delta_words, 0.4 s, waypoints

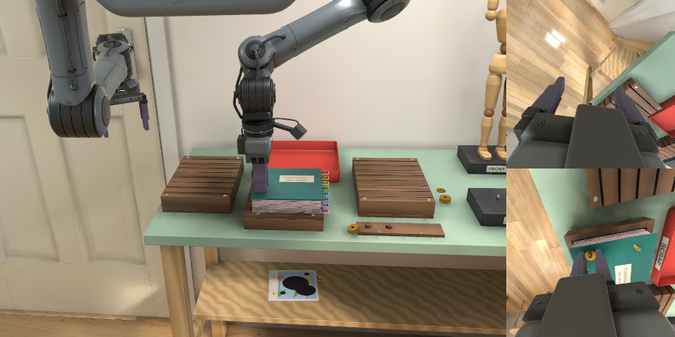R -2 510 1000, 1 100 0, 11 0 99, 19. L -352 452 1235, 0 100 0, 92 0 39, 94. Base. Camera 599, -2 43 90, 100 4 0

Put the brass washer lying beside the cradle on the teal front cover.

R down 5 cw 1 tipleft 1 close 19 L right 0 tipaway 0 B500500500
